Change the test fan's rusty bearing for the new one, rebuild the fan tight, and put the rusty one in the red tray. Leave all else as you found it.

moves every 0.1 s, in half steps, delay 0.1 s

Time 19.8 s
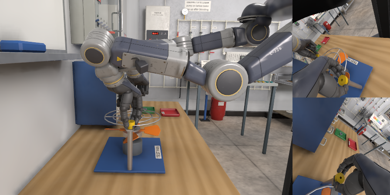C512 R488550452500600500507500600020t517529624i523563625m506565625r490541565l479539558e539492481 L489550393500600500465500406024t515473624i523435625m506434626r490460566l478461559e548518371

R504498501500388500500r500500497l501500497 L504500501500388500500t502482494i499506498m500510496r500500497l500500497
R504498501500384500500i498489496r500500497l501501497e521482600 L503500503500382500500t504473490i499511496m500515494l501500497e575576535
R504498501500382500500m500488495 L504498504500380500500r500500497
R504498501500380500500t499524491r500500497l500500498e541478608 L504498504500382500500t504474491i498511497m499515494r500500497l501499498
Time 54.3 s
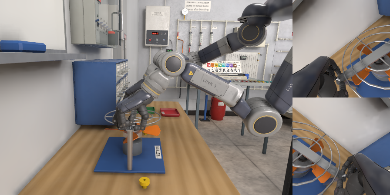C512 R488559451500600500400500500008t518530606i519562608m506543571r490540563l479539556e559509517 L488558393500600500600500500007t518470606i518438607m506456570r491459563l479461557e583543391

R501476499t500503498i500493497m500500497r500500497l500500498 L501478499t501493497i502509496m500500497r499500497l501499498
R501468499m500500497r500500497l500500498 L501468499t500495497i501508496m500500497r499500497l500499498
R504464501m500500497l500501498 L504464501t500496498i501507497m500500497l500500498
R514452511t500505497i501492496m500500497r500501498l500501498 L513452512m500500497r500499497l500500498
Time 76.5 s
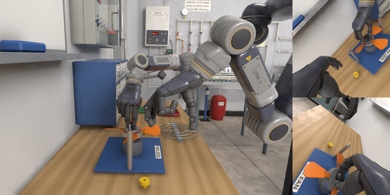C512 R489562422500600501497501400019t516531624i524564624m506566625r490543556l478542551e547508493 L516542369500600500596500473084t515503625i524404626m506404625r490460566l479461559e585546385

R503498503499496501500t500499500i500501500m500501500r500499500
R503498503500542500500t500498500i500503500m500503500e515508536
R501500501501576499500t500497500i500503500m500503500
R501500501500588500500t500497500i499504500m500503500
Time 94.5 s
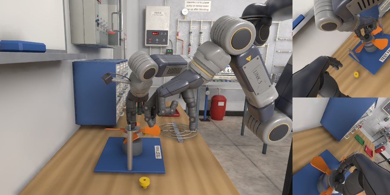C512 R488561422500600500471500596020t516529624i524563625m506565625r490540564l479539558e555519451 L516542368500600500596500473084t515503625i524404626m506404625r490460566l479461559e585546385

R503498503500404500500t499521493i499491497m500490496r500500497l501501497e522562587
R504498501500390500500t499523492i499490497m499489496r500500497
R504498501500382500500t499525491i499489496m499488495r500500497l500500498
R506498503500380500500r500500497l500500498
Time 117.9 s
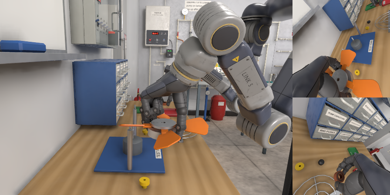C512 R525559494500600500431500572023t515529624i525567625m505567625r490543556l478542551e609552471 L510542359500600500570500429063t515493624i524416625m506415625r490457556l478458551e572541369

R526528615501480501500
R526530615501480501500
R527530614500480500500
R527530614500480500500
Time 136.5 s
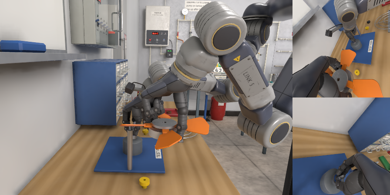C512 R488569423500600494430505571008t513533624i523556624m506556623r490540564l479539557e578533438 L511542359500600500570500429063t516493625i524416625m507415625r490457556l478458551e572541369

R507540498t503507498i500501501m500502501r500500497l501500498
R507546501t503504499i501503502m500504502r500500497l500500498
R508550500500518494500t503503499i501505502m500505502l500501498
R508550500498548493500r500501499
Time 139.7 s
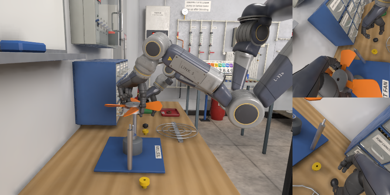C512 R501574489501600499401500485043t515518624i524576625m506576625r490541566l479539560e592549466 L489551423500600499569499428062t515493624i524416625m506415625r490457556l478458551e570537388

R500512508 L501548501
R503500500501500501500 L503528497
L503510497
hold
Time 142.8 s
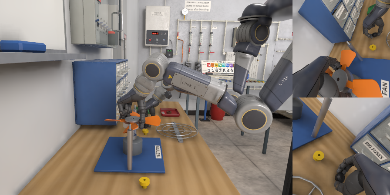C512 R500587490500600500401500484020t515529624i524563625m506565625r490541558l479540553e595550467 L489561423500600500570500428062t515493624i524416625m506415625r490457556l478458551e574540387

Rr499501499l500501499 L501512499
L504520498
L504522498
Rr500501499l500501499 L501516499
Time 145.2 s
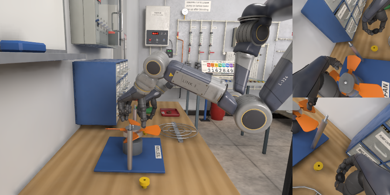C512 R503570481500600500400500496019t515530624i524562625m506565625r490543556l478542551e597550465 L489555422500600500573500432084t515503624i524403626m507404625r490458564l478461557e573539388

R521420405501530499500t502524491i498490497m500486495 L525414450500478500500r500501501l500500502
R515422399500532500500t502525491m500486494e485490461 L537434423500478500500r500501501
R504432394500532500500t502524491i499489497 L545458402501478499500l501500501
R488444387499530499500m499485494 L551478394501476499500r500501501
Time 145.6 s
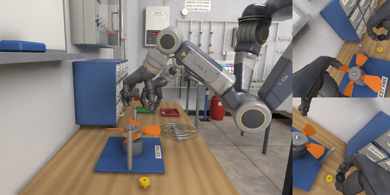C512 R506554460500600500402500519019t514530624i524562625m506565625r490543556l478542551e595548458 L497541407499600500584501445084t515503624i524403626m507404625r490459565l478461559e574540385

R470460386499530499500 L553490391499474499500
R454476388500530500500 L553496391499474499500
R445492393500530500500 L552500392499476499500
R439506396500532500500 L552502395499476499500e528514482
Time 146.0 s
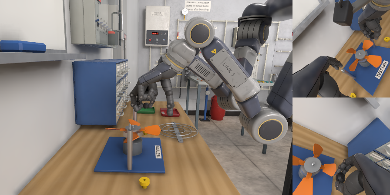C512 R497549435501600500409500541018t515530624i524561625m506565625r490543556l478542551e584539444 L508539384500600500592500462084t515503624i524403626m507404625r490460566l479461559e581545379

R448520415499526501500 L545506408500480500500
R469534449 L533514433500486500500
R488534478499502501500 L522514463499492499500
R497518494 L510506487
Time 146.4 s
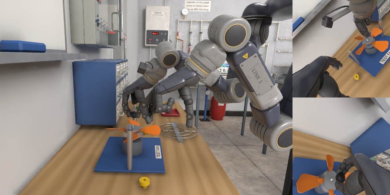C512 R489554422500600500414500551018t515530624i524561625m506565625r490543556l478542551e579533438 L515541369500600500596501473084t515503624i524403626m507404625r490460566l479461559e586547376

Rt502521493i498492497m500487495
R503500503500500500500t501516495i498494498m500489496
hold
hold
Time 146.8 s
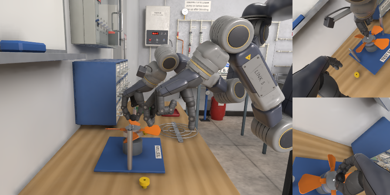C512 R489555422500600500414500551019t514530624i523562625m506565625r490543556l478542551e579533438 L515542368500600500596500473084t515503624i524403626m507404625r490460566l479461559e586547376

hold
R502498504 L502500504
hold
hold
hold
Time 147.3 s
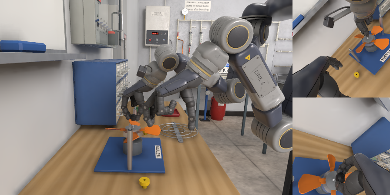C512 R489555422500600500414500551019t514530624i523562625m506565625r490543556l478542551e579533438 L515542369500600500596500473084t515503624i524403626m507404625r490460566l479461559e586548376

R500512500
R499526499
R500526500
R501518501
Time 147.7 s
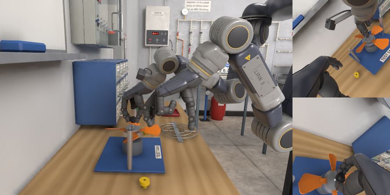C512 R488559422500600500414500551019t514530624i523562625m506565625r490543556l478542551e579534439 L515542369500600500596500473084t515503624i524403626m507404625r490460566l479461559e586548376

R501510501
hold
hold
hold
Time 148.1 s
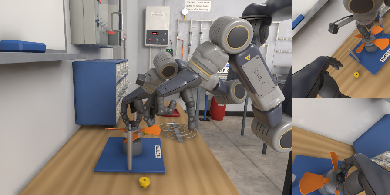C512 R488561422500600500414500551019t514530624i523562625m506565625r490543556l478542551e580534439 L515542369500600500596500473084t515503624i524403626m507404625r490460566l479461559e586548376

R504500501
R501502501500508500500
R500504503500550500500
R500502503500592500500
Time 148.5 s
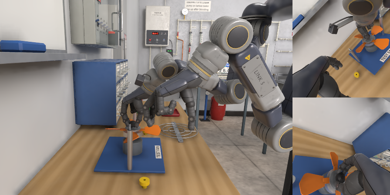C512 R488561422500600500423500564019t515529624i523562625m506565625r490543556l478542551e578532437 L515542369500600500596500473084t515503624i524403626m507404625r490460566l479461559e586548376

R500502503500596500500t502520493i499493497m500488495
R502502504500584500500t502523492i499491497m500487494
R502502504500574500500t502522493m500488495
R502500504499548499500t501509497i499497499m499495498
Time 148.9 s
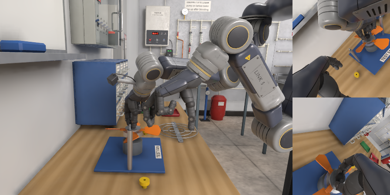C512 R488561422500600500477499597019t514529624i524561624m507565625r490543556l478542551e565515430 L515542369500600500596500473084t515503624i524403626m507404625r490460566l479461559e586548376

R502500504499512499500t500499500i499501500m499500500
R503500503499474501500t500498500i500503500m499502500
R504500501499442501500t500498500i500504500m500504500
R504500501500426500500t500497500i500505501m500505501e563578515
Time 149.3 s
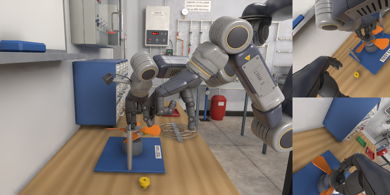C512 R488561422500600500464500593024t514526624i524564624m506567625r490543556l478542551e569520431 L515542369500600500596500473084t515503624i524403626m507404625r490460566l479461559e586548376

R504500501500410500500t500496500i500506501r500500503l500499503
R506500503500394500500m500502500r500499504
R507498501501384501500i500503500r500498507l501498506
R504496501501384501500t501500500
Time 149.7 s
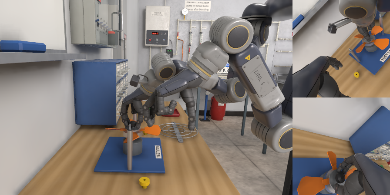C512 R489562422501600500410501544033t514523624i524570625m506570625r490541560l478540555e581536440 L515542369500600500596500473084t515503624i524403626m507404625r490460566l479461559e586548376

R503496503499388501500i500501500r500500503l500500503
R503498503499390501500r500500502l500500502
R503498503500390500500r500500502
R501498501500390500500
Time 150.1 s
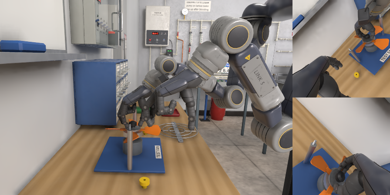C512 R489561423500600501407500463033t515523624i524570625m506571625r490541564l478539558e581541450 L515542369500600500596500473084t515503624i524403626m507404625r490460566l479461559e586548376

R501498501499386499500r500500502l501500501
R503500503499384499500e424458516
R500498503497382500500t500504500i500495500m501496500
R500496503497384500500
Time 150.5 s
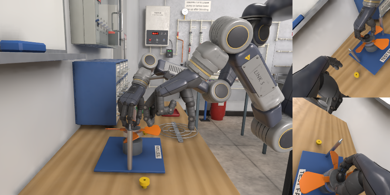C512 R489562422500600500467500405031t515524624i524570625m506570625r490541566l479539559e567533454 L515542369500600500596500473084t515503624i524403626m507404625r490460566l479461559e586548376

R502496504500406500500i500495500m500495500
R503496503500452500500t500503500i500496500m500496500
R503498503500506500500i500500499m500501500
R504498501500562500500t500503501i500501500m500501500
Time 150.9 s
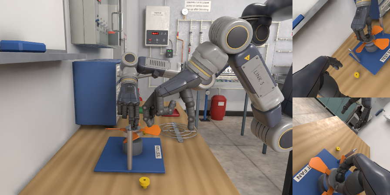C512 R489561423500600500505500400024t515527624i524565625m506567626r490541566l479539559e558525456 L515542369500600500596500473084t515503624i524403626m507404625r490460566l479461559e586548376

R504500501500600500500t501506499i499495499m500495498r500500499
R503500500500614500500t502516495i499489497m499489496r500500497l500500498e587562475
R501500499500618500500t503526490i498484495m499485494
R499498501500618500500m499485494r500500497l501500497
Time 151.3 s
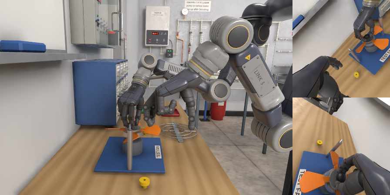C512 R489562422500600500431501427019t515530624i524563625m506566625r490541564l479539558e575538452 L515542369500600500596500473084t515503624i524403626m507404625r490460566l479461559e586548376

R499498501499614501500t503525491m500485495r500500497
R500498503499610501500r500500497l501500498
R499498504500610500500t503523491i498488496m499486495r500500497l500500498
R499498504501614499500t502520493i498489497m499487495r500500497l500500498
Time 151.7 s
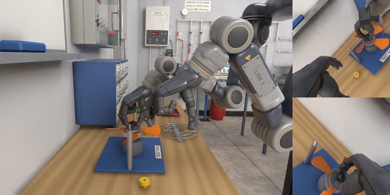C512 R489562422500600499400500502019t515530624i524563625m507565625r490541561l479540555e583540446 L515542369500600500596500473084t515503624i524403626m507404625r490460566l479461559e586548376

R499498504501618499500t502518494i498491497m499489496l500500498
R500498506500620500500t501516495i498491498m500490497r500501497l500501498
R500498506501618501500t501514496i498492498m499491497l500501498
R503498506501604501500t500513496i499493498m499492497
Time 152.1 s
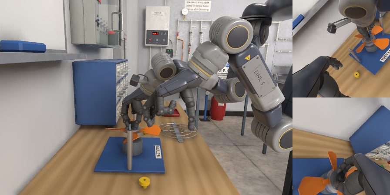C512 R488562422500600499437500578020t516529624i524563625m506565626r490541557l479540552e575528434 L515542369500600500596500473084t515503624i524403626m507404625r490460566l479461559e586548376

R503498506500590500500t500512496i499494498m500493497r499501499l500501499
R503498506500574500500t500508498i499496499m500496498
R504498504500540500500t500503500i499499500m500499500r501500500
R504498504499502499500t501500500i500501500m500501500r501499501l500499501
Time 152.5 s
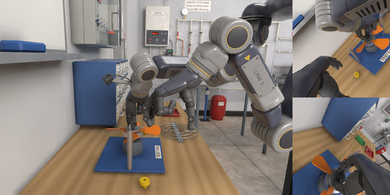C512 R488562422499600500484499599021t515528624i524563625m506565625r490542557l478541551e564513430 L515542369500600500596500473084t515503624i524403626m507404625r490460566l479461559e586548376

R503498503499462499500t500499500i500503500m500502500
R504500501500432500500t500498499i500504500m500504500e560572510
R504500501499414501500t499497499i500505500m500505500
R503500503499398501500t499496500i500505500r499500503l501499502
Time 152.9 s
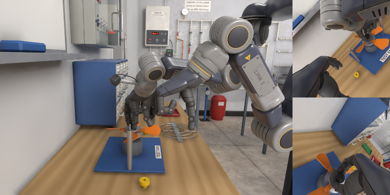C512 R488561422500600500444500583028t516525624i524567625m506569626r491541558l478540552e574526432 L515542369500600500596500473084t515503624i524403626m507404625r490460566l479461559e586548376

R503500500500386500500t499498500r499499504l501498503
R503500500500384500500r500498504l501499505
R503498503500386500500r500500505l500500504
R503498503499390501500
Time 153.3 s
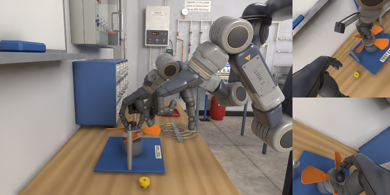C512 R489562422501600500401501513033t515523624i524571625m506571625r490539563l479539557e583539444 L515542369500600500596500473084t515503624i524403626m507404625r490460566l479461559e586548376

R503498503499392501500r500501503l500500502
R503498503500390500500
R501500501500386500500
R501500501497384500500l500500501
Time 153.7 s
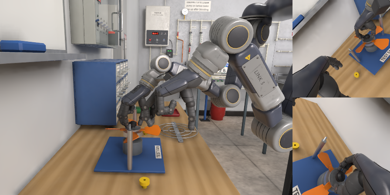C512 R489562423500600501423501436033t515523624i524571625m506571625r490540566l479539559e578539451 L515542369500600500596500473084t515503624i524403626m507404625r490460566l479461559e586548376

R501498501497382500500t500501501i500497500m500497500e417452518
R500496503499384499500t500504501i500495500m500495500
R502496504499388499500t500504500i500495500m500495500
R503496506499424499500t500506500i500495500m500495500
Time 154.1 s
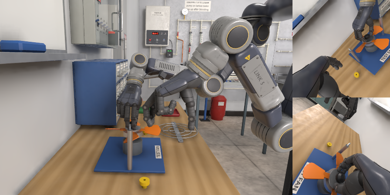C512 R489562423500600500498500400026t515526625i524566626m506567626r490540566l478539560e559527456 L515542369500600500596500473084t515503624i524403626m507404625r490460566l479461559e586548376

Rt500505499i500498500m500498499
R504498501500496500500t501513496i499494498m500494497r500500498l501501498
Rt502522492i498490496m499490495r500500497
R504498501500502500500t502523491i498489496m499488495l501500497
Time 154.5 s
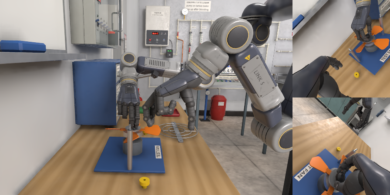C512 R489562423500600500511500401020t516530624i524564625m506566625r490540564l479540558e556524457 L515542369500600500596500473084t515503624i524403626m507404625r490460566l479461559e586548376

R503498500500538500500t502523491i498489496m500487495r500500497l500500497
R501498499500584500500t501517494i499491497m500490496r500500497
R503498500500610500500t501515495i499492498l500500498e586568476
R501498499500616500500t501519494i499491498m500489496r499500497l501501498
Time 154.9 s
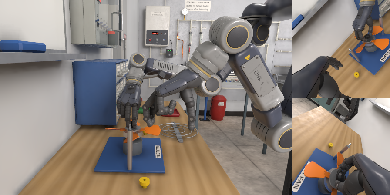C512 R489562423500600500461500408019t515531623i524564625m506566625r491540561l479540555e568534454 L515542369500600500596500473084t515503624i524403626m507404625r490460566l479461559e586548376

R500498500500616500500t502521492i498490497m500488495l501501498
R500498500501614501500t503523492m500487495r500501497l500501498
R500498500501612501500t503522492l500500498
R500498503500612500500t502521492m499488495r500501498l500501498e529498461
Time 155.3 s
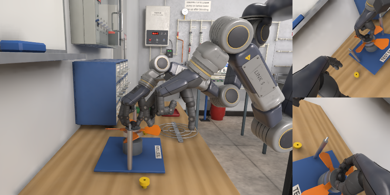C512 R489562422500600500405500469019t515531624i523564625m506566625r490541558l479541553e582541449 L515542369500600500596500473084t515503624i524403626m507404625r490460566l479461559e586548376

R500498503500612500500t502520493
R499498504500612500500t501518494i499491497m499490496r499501499l500501499
R499498504501614501500t502520493i499490497m500489496
R500498506501618501500t501518494i499491497m500490496r500502499
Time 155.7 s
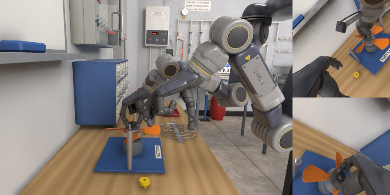C512 R489562422500600499413501550019t515531624i524564625m506566625r490542556l478542551e581535438 L515542369500600500596500473084t515503624i524403626m507404625r490460566l479461559e586548376

R500498506500612500500
R500496506500598500500t501520493m500489496
R500498506500586500500
R502498507500566500500t501512497i499495499m500494498
